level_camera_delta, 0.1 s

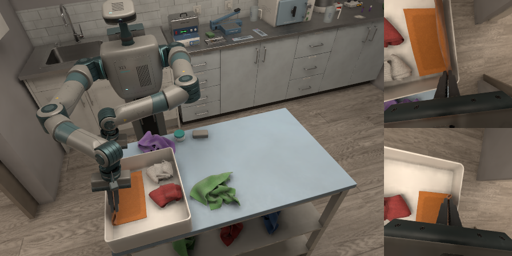R -355 817 497, -16 97 -17, -95 -20 -23, 4. L -411 816 705, -20 98 -6, -95 -20 -25, 4. Base. Camera 1761, -5 66 75, 100 7 0

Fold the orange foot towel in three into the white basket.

R518503505496502512496 L518502505497500513496 B500500500
